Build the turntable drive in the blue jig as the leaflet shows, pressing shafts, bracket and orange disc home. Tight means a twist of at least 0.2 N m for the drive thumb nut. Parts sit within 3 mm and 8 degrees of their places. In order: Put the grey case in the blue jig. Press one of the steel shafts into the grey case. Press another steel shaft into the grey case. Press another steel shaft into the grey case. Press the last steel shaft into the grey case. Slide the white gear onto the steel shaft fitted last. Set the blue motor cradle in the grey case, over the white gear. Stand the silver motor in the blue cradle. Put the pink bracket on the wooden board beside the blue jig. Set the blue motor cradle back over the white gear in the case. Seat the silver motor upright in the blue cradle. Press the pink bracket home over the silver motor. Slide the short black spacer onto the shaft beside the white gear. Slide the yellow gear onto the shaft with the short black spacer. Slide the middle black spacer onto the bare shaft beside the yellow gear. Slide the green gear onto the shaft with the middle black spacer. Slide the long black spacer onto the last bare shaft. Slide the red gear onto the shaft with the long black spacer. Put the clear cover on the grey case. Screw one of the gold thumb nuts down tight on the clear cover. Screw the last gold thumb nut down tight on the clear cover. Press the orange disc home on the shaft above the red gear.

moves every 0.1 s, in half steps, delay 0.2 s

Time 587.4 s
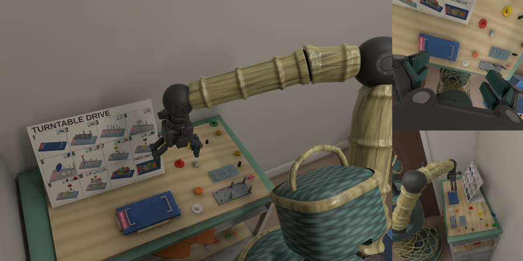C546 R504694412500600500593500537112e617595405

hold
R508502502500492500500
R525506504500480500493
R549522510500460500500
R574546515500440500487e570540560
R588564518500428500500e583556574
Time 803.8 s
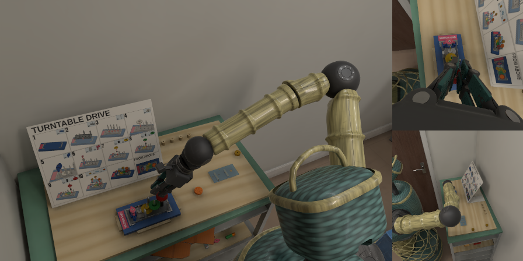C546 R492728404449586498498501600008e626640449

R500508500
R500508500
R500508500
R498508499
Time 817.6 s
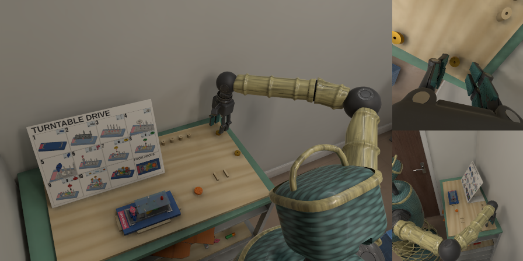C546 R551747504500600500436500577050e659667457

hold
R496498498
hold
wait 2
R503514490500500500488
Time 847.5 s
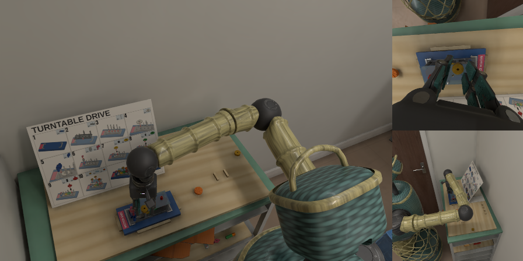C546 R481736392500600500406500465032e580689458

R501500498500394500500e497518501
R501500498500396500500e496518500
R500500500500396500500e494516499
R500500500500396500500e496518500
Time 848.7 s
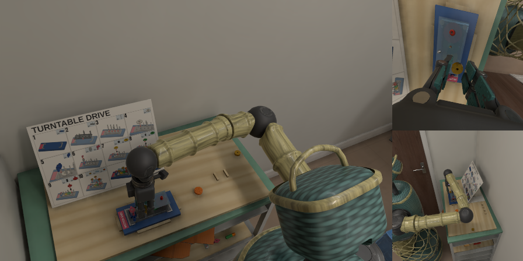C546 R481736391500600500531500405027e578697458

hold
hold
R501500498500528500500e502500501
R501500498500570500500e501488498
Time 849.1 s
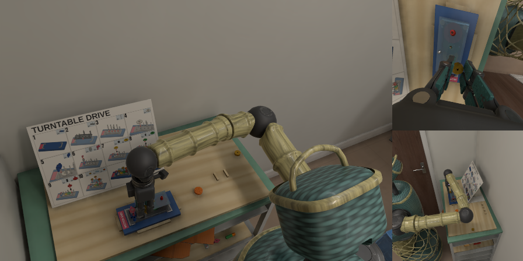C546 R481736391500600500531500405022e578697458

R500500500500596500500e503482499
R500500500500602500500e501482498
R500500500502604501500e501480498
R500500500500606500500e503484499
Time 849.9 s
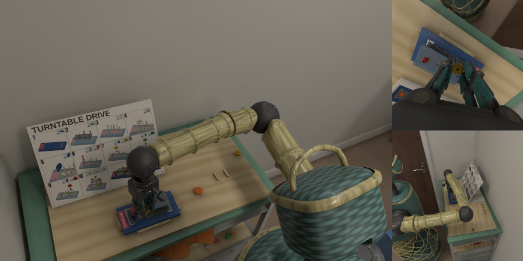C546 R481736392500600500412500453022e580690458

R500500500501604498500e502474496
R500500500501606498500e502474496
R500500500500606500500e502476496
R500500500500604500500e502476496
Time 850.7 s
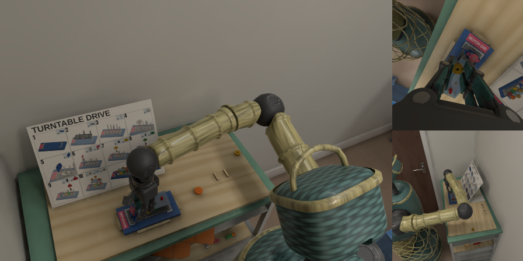C546 R481736392500600500460500591022e581680457

R500500500500606500500e504466493
R500500500500604500500e504468493
R500500500500604500500e504470493
R498500499500604500500e502468492
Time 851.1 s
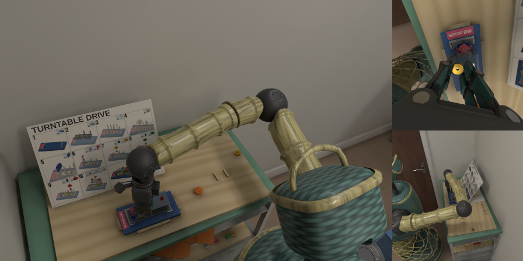C546 R481736392500600500526500596022e582673455

R498500499500604500500e503464490
R500500500500604500500e504462488
R500500500500606500500e504462488
R500500500500606500500e502462488
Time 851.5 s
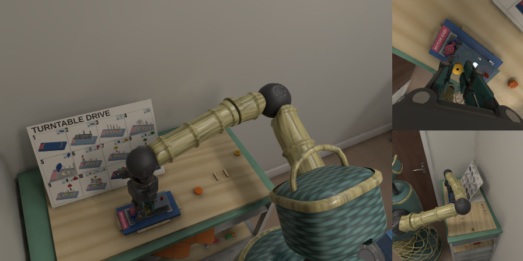C546 R481736391500600500591500542022e582666453

R500500500500606500500e501460485
R500500500500606500500e502458483
R498500499500606500500e501454480
R498500499500592500500e499462481
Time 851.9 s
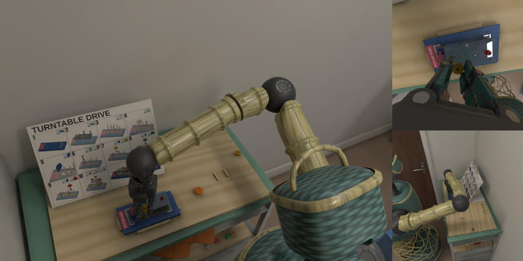C546 R481736391500600500597500475022e583657450

R500500500501552498500
hold
R500500500500502500500
hold
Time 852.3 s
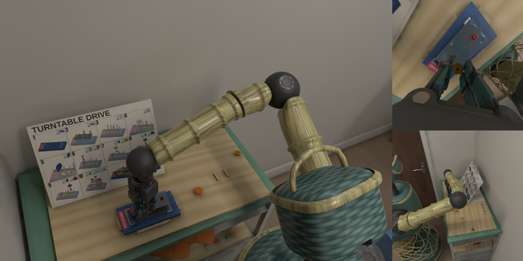C546 R481736391500600500578500437022e583652448

hold
R498500499500500500510
R498500499500500500509
hold
hold
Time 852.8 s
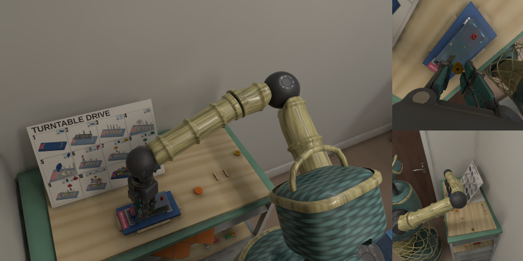C546 R480736391500600500578500437032e583652448

R500500500500482500500
R500500500500440500500e500528513
R500500500500406500500e500544521
R502500501500396500500e499546520
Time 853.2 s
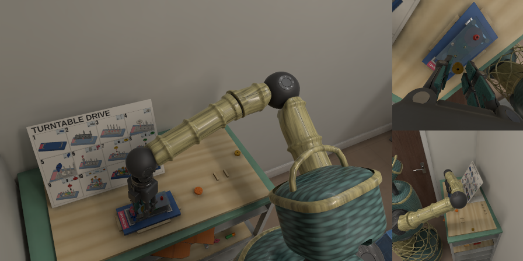C546 R480736391500600500592500462031e583654449

R500500500500396500500e498542517
R498500499500394500500e498544517
R500500500500396500500e498538512
R500500500500396500500e498538512
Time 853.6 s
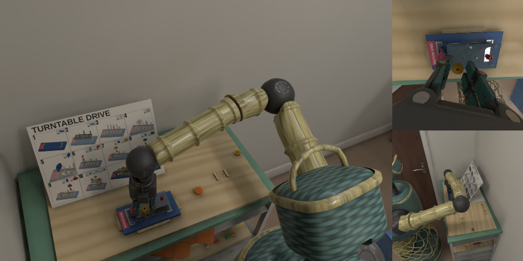C546 R480736391500600500592500538031e582664453

R501500498500396500500e497534510
R500500500500396500500e497534510
R500500500500396500500e498532508
R500500500500396500500e496532507
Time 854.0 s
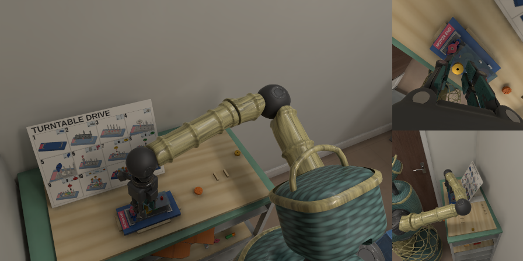C546 R481736391500600500548500588031e582672455

R501500498500396500500e496532507
R498500499500394500500e496530507
R500502500500394500500e497528505
R500500500500396500500e497530505
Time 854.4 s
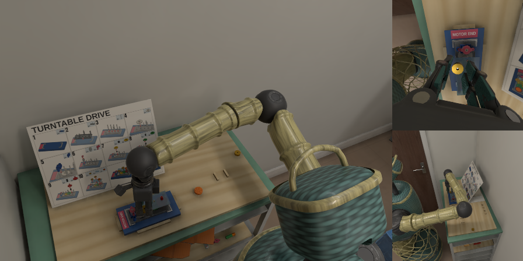C546 R481736392500600500464500593031e581678456

R501498498502396501500e497530505
R499500497502396501500
R500500500500396500500e496522503
R500500500500394500500e496526503
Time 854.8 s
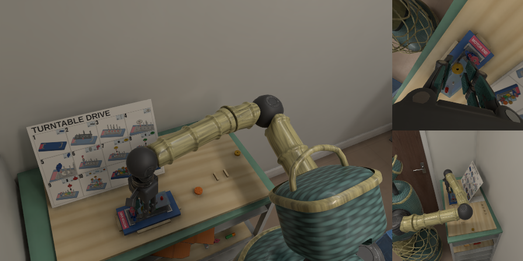C546 R481736391500600500414500550031e581684457

R500502500500394500500e496528503
R501500498500396500500e498524504
R499500497500396500500e498524504
R500500500500396500500e496518500
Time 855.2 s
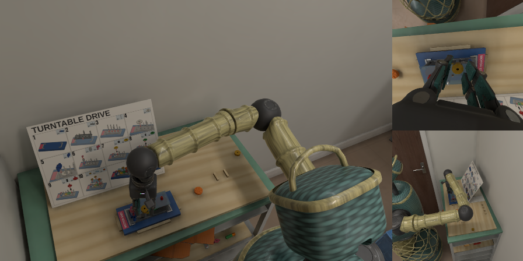C546 R481736391500600500403500475031e580689458

R500500500500396500500e497520501
R500498500500396500500e497516501
R500500500500396500500e496516500
R500502500502396501500e496520500
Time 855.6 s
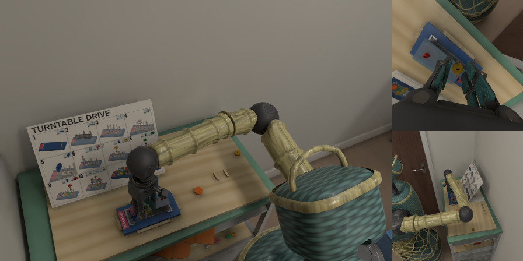C546 R481736392500600500457500410031e579693458

R501500498502396501500e496520500
R501500498500402500500e497518501
R500500500500438500500
hold
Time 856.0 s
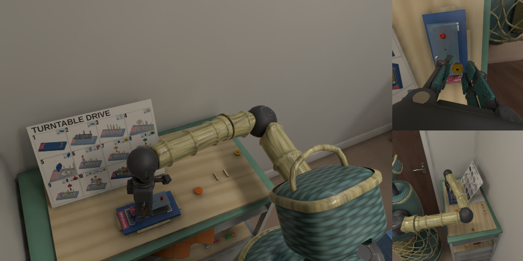C546 R481736391500600500521500402031e579697458

R500500500500496500500
hold
R500500500500500500482
hold
hold
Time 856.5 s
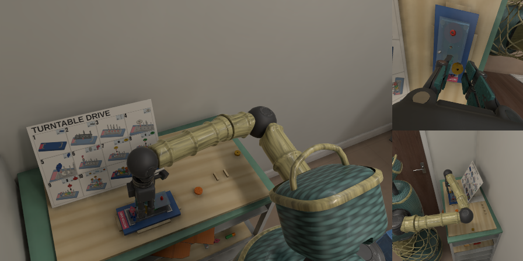C546 R481736392500600500531500405030e579698458

hold
R498498499500524500500e500498500
R498500499500566500500e501488498
R501500498500594500500e501482498
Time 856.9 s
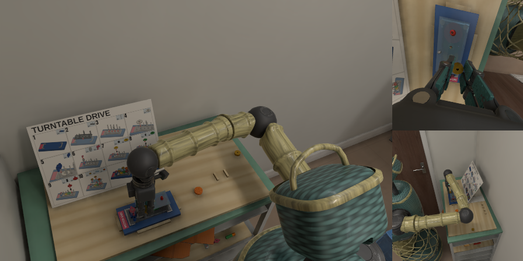C546 R481736392500600500529500404022e579697458

R500498500500604500500e501482498
R500500500500606500500e501480498
R500500500498606499500e503484499
R500498500500606500500e503480499
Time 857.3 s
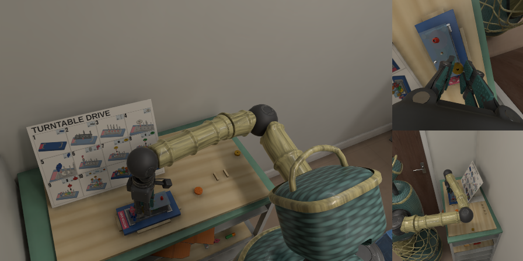C546 R481736392500600500453500412022e579694458

R500500500500606500500e504482500
R499500497500606500500e503480499
R498498499500606500500e503480499
R500498500500606500500e504476497
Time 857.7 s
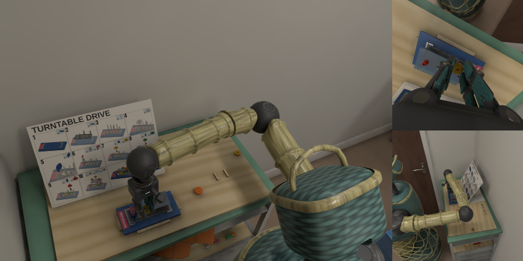C546 R481736391500600500404500471022e580690458

R500498500500606500500e507476499
R500498500500608500500e504476497
R500498500500608500500e504476497
R500500500500606500500
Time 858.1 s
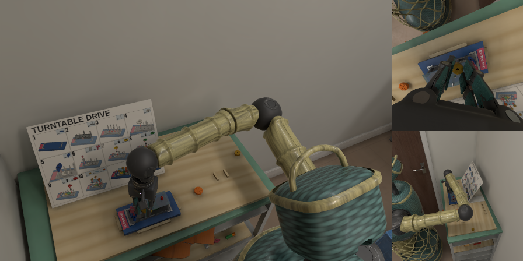C546 R481736391500600500408500538022e581685457

R500500500500604500500e503470495
R498498499500606500500e502478496
R500498500500606500500
R500498500500606500500e504468493
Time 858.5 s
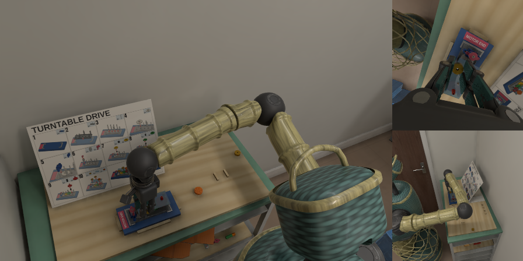C546 R481736391500600500462500592022e581679457

R498498499500606500500e504470493
R500500500500606500500e502470492
R500498500500606500500e502468492
R500498500500606500500e503464490
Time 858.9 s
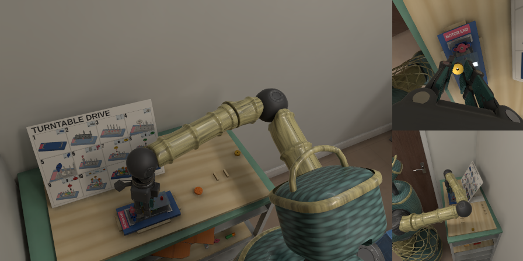C546 R481736392500600500538500592022e582672455

R498498499500606500500e503464490
R498500499500606500500e502462488
R500500500500606500500e503460486
R500500500500606500500e503460486
